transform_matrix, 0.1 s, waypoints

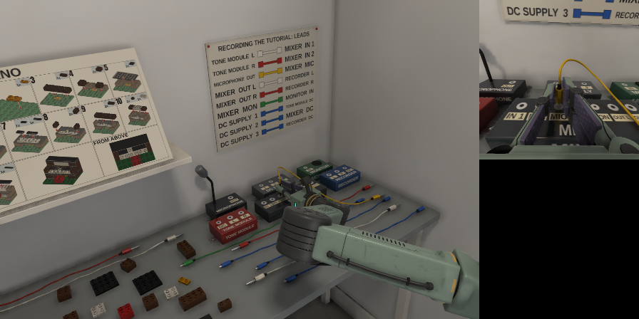R 901 -214 82, 97 -22 -7, -21 -98 2, 13. Base. Camera 226 595 706, 66 -61 -43, -70 -71 -8
matrix: 0.076 -0.215 0.974 0.901 0.007 -0.976 -0.216 -0.214 0.997 0.023 -0.072 0.082; gripper: 0.013
base: 0.000 0.000 0.000

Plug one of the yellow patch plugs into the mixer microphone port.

matrix: 0.085 -0.211 0.974 0.901 0.003 -0.977 -0.212 -0.214 0.996 0.021 -0.082 0.074; gripper: 0.008
